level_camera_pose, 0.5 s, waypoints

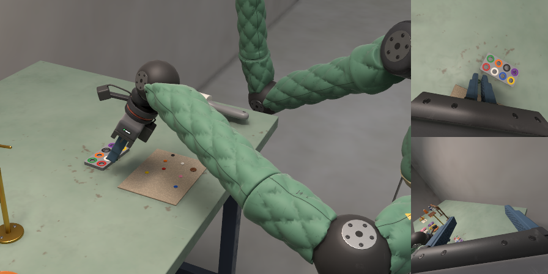R -69 317 1466, -93 18 -33, -30 16 94, 110. L -169 634 1014, -46 89 9, 20 0 98, 9. Camera 683, 2 50 87, 100 -5 0
R483579617407518467470516594110 L458659503454589509520500598009

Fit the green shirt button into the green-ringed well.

R483579617407518467469516594110 L443663512453587511522500598009
